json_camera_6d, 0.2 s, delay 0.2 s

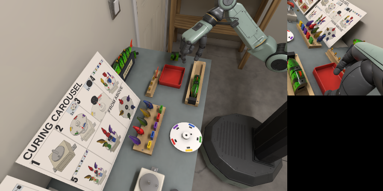R 219 -172 799, -1 75 67, -94 22 -26, 26, tips 19 25 149, 19 88 150, 8 52 90, -13 49 79. Base. Camera 669, -6 -59 -80
{"arm": {"position": [0.219, -0.172, 0.799], "rotation": [0.337, 0.628, -0.701, -0.941, 0.221, -0.255], "gripper": 0.026, "thumb": [0.019, 0.025, 0.149], "index": [0.019, 0.088, 0.150], "middle": [0.008, 0.052, 0.090], "ring": [-0.013, 0.049, 0.079]}, "base": [0.000, 0.000, 0.000]}

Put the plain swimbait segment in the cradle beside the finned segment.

{"arm": {"position": [0.208, -0.199, 0.819], "rotation": [0.568, 0.633, -0.525, -0.821, 0.393, -0.414], "gripper": 0.026, "thumb": [0.019, 0.025, 0.149], "index": [0.019, 0.087, 0.150], "middle": [0.008, 0.052, 0.090], "ring": [-0.013, 0.049, 0.079]}, "base": [0.000, 0.000, 0.000]}
